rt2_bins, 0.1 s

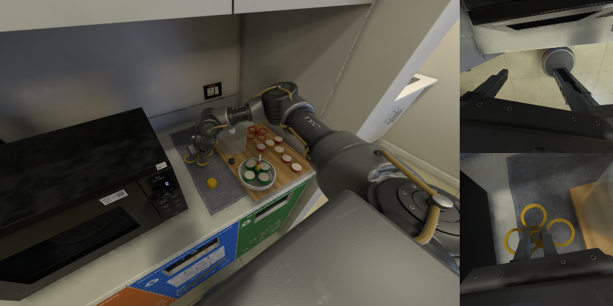R 678 -209 1009, 58 -2 -81, -3 -100 0, 21. L 350 331 1312, 0 0 -100, -34 -94 0, 110. Base. Head -32 46. Camera 119 -42 1584, 59 -37 -72, -53 -85 0

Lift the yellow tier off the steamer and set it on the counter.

0 131 129 116 128 128 128 255 128 128 128 128 128 128 0 128 128 128 128 128
